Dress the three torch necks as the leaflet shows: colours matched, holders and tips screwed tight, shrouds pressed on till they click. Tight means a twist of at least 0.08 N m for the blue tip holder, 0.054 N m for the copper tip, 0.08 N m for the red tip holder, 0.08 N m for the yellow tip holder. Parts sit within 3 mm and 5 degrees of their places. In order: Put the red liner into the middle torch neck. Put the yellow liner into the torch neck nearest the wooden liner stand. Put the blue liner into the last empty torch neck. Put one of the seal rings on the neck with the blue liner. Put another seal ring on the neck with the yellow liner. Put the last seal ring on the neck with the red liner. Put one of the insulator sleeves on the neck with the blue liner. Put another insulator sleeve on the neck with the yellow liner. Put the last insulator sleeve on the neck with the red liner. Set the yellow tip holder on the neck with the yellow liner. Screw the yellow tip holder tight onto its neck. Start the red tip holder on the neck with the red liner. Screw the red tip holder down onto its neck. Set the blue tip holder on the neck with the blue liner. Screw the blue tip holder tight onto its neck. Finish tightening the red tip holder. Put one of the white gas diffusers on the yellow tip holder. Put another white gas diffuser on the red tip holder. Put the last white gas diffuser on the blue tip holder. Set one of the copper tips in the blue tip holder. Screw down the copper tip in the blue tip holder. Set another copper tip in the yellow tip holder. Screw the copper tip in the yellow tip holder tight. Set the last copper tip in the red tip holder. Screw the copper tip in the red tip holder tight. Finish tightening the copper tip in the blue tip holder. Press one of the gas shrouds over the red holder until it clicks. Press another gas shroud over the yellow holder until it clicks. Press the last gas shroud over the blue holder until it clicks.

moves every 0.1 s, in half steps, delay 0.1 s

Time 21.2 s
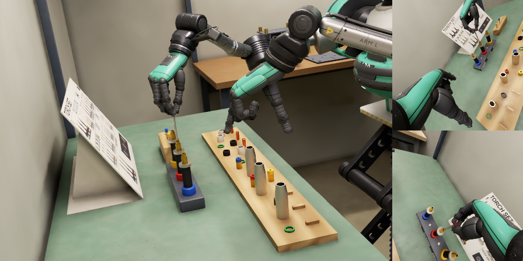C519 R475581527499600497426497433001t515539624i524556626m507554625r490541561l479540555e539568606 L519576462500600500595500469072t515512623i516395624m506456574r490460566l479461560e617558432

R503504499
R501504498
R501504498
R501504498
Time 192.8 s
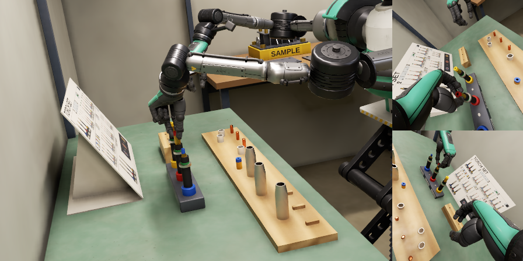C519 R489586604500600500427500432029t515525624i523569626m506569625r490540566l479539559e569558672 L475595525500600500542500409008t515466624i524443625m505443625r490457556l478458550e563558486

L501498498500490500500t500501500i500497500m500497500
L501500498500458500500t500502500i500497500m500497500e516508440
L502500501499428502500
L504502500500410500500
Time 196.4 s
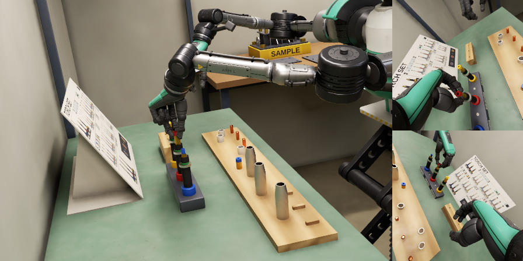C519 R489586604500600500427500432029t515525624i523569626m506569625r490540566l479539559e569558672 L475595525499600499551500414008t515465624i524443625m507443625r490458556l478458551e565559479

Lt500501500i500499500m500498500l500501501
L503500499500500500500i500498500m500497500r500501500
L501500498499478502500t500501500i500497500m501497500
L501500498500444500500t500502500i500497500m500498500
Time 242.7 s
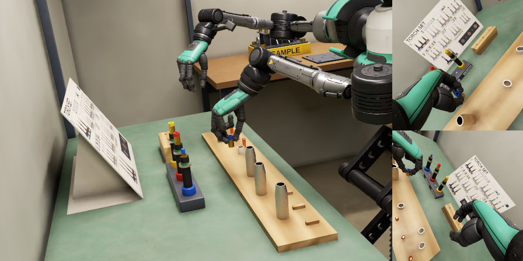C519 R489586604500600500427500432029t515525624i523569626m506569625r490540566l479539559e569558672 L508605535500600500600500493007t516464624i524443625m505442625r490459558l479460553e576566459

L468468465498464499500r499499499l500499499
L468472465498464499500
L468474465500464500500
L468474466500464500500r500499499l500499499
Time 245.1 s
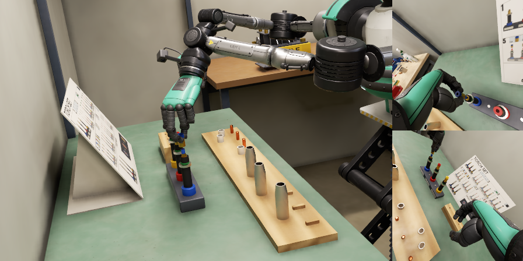C519 R489586604500600500427500432029t515525624i523569626m506569625r490540566l479539559e569558672 L479590504500600501554499584007t515465624i523444625m507442625r490457556l478458551e564554480

L506508502490500505500
L506512502492500505500
L502512501
L500512500
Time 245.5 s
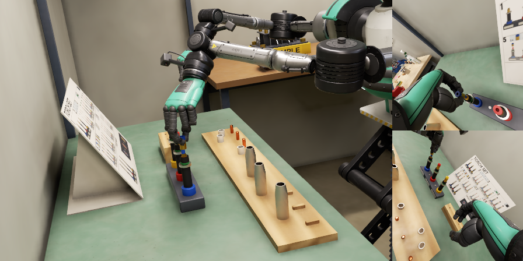C519 R489586604500600500427500432029t515525624i523569626m506569625r490540566l479539559e569558672 L480592504498600496553505584007t515465624i523444625m507442625r490457556l478458551e565555479

L500512500
L500510500
L500508500
L503504499
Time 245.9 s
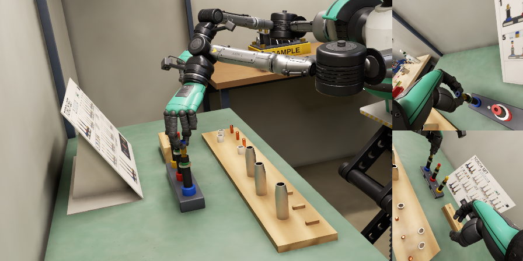C519 R489586604500600500427500432029t515525624i523569626m506569625r490540566l479539559e569558672 L479594504497600496554505584007t515465624i523444625m507442625r490457556l478458551e565556479

L505502498
L504500500
L501500503
L499500504t501491498i499504499m499505498
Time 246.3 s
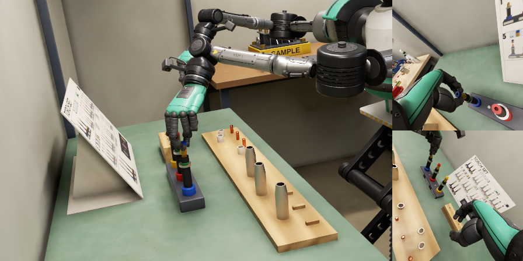C519 R489586604500600500427500432029t515525624i523569626m506569625r490540566l479539559e569558672 L480595504497600496553505584007t515465624i523444625m507442625r490457556l478458551e565557479

L497500503t501492498
L497498501i499505498
L498498499
L500500496t501491497
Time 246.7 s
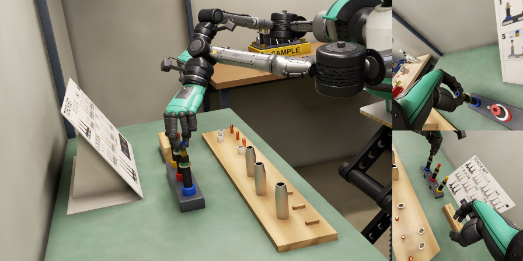C519 R489586604500600500427500432029t515525624i523569626m506569625r490540566l479539559e569558672 L479595504498600496553505584008t515465624i523444625m506441625r490457556l478458551e565557480

L501500496
L503500499t501490497
L502502501
hold
hold
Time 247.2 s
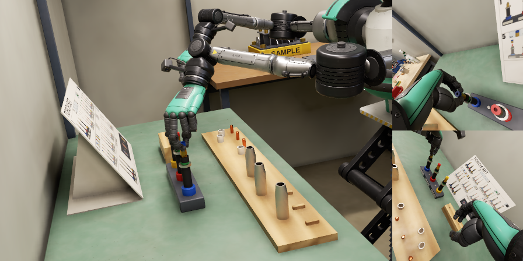C519 R489586604500600500427500432029t515525624i523569626m506569625r490540566l479539559e569558672 L479595504497600496553505584007t515465624i524444625m506442625r490457556l478458551e565557479

Lt501490497m500506497
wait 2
L503502499499542497500t501488496i499506498e516496457
L503502499500584496500t501487496m500507497
L503502497500604494500
L501502496502606494500e546510423
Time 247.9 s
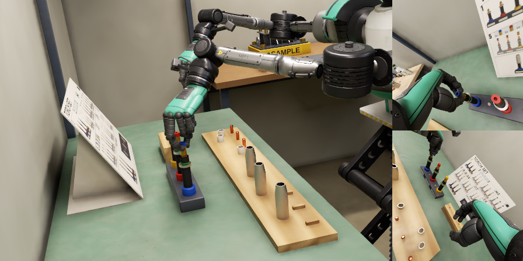C519 R489586604500600500427500432029t515525624i523569626m506569625r490540566l479539559e569558672 L479595504498600496575504566007t515464624i524444625m506442625r490457556l478458551e568557471

L501502498501606496500
L501502498501606496500t499488496
L501502498501606496500
L501502496503606497500
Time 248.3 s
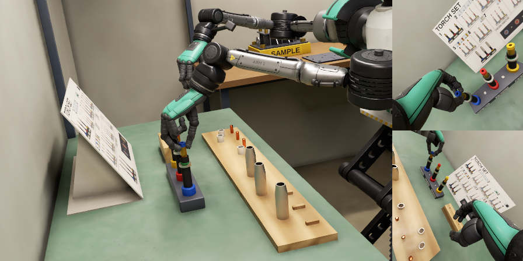C519 R489586604500600500427500432029t515525624i523569626m506569625r490540566l479539559e569558672 L480595503500600497600500496007t516464624i524443625m506442625r490457556l478458551e576559459

L500502496503606499500
L499502497503602499500
L499500497503590499500
L499500497503578499500
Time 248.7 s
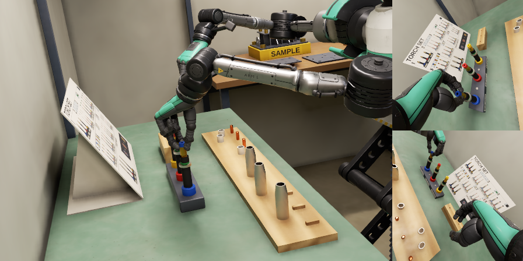C519 R489586604500600500427500432029t515525624i523569626m506569625r490540566l479539559e569558672 L480595503500600498571499429007t516464624i524443625m506442625r490457556l478458551e573562462

L499500497503568499500t499490497i498505498m500506498
L499500497500546500500t500496499i499502499m500502499
L501500498500524500500t500501500i500499500m500499500
L501500498500506500500t500501500
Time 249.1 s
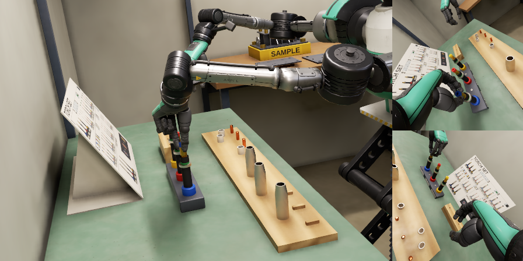C519 R489586604500600500427500432029t515525624i523569626m506569625r490540566l479539559e569558672 L480595503500600500530500405008t516464624i524443625m507442625r490457556l478458551e565558477

L501500498500492500500t499502500i500499500m500498500
L499500497498466499500t500502500i500498500m500498500e526518443
L501500498498442499500t500503500i500497500m500496500
L502500501500426500500m500497500
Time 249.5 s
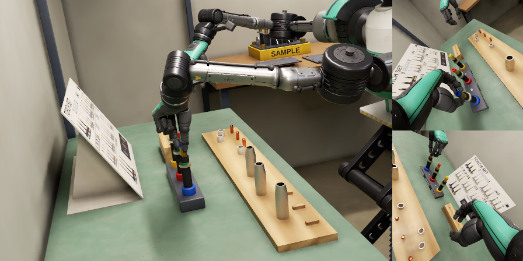C519 R489586604500600500427500432029t515525624i523569626m506569625r490540566l479539559e569558672 L479595503500600500536500407012t516467624i524440626m506439625r490457556l478458551e567559474

L504500501501414503500i500498500m500499500
L503500503501404503500i500499500e540492440
L503500503502398501500i500500499
L501498503502398501500r500500501l500501501
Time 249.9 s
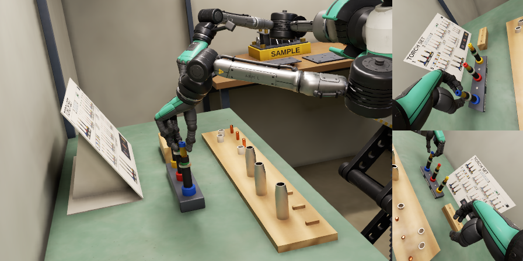C519 R489586603500600500427500432029t515525624i523569626m506569625r490540566l479539559e569558672 L480596503500600499583499444017t516469624i524437625m506437625r490457556l478458551e576562459

L499498504500396500500t499501500i500499500r500500503l501502503
L499498504500392500500l500501502
L499498502500390500500r500500503e464480550
L499498502498390499500r500502505l500500502
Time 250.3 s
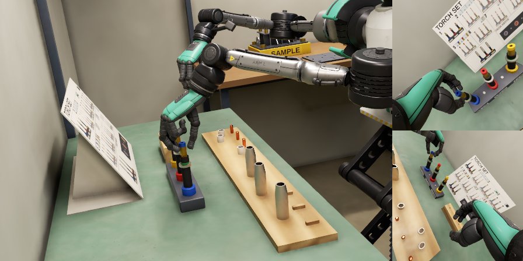C519 R489586604500600500427500432029t515525624i523569626m506569625r490540566l479539559e569558672 L480596503500600500599500516018t515469624i524437625m506437625r490458558l478459553e575558460

L499498502498392499500r500502505l501503504
L499498502498392499500t500498500i499501500m500501500r500502506l501502506
L499498502498398499500t500495500i499505500m500505500e458488612
L499498502498408499500
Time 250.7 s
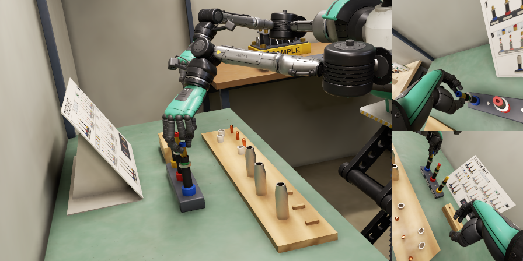C519 R489586604500600500427500432029t515525624i523569626m506569625r490540566l479539559e569558672 L479596503500600501559500581018t515469624i524437625m506437625r490460564l478461557e566556476

L502498501499424497500t500501500i500505500m500505500
L504500501499456497500t500501500i500505500m500505500
Li500505500m500501500
Lt500497499i500501499m500502499
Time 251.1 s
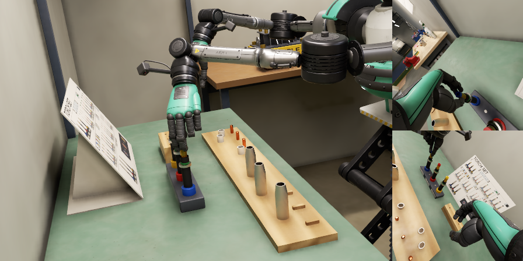C519 R489586604500600500427500432029t515525624i523569626m506569625r490540566l479539559e569558672 L479595503500600500510500599012t515468625i524442626m507442626r490460566l478461559e561554496

Lt501491498i499502499m499504498r500500498l501500499
L501500503500510500500t501488497i499503498m499505498r500500497l501500497
L502500501500540500500t501490497i499504498
L503500499501568498500i499506498m500506498r500500497l501500497
